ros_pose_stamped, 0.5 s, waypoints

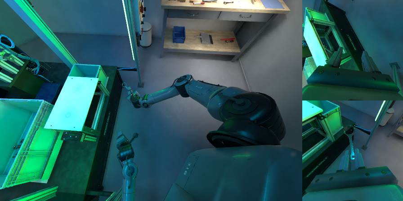R 607 -333 43, 72 -36 -59, -30 -93 21, 16. L 411 -21 75, 55 -24 -80, -76 23 -60, 59. Base. Camera 194 -50 895, 24 -34 -91, -82 -57 0
right_pose: {position: {x: 0.6070, y: -0.3329, z: 0.0429}, orientation: {x: 0.886, y: -0.091, z: 0.425, w: 0.160}}
right_gripper: {position: 0.0162}
left_pose: {position: {x: 0.4107, y: -0.0210, z: 0.0754}, orientation: {x: -0.555, y: 0.769, z: -0.274, w: 0.161}}
left_gripper: {position: 0.0590}
base: {forward: 0.0000, left: 0.0000, turn_left: 0.000}

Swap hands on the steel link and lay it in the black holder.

right_pose: {position: {x: 0.6381, y: -0.2311, z: 0.0300}, orientation: {x: 0.869, y: 0.185, z: 0.452, w: 0.077}}
right_gripper: {position: 0.0000}
left_pose: {position: {x: 0.4932, y: 0.0074, z: 0.0656}, orientation: {x: -0.535, y: 0.793, z: -0.247, w: 0.157}}
base: {forward: 0.0000, left: 0.0001, turn_left: 0.000}
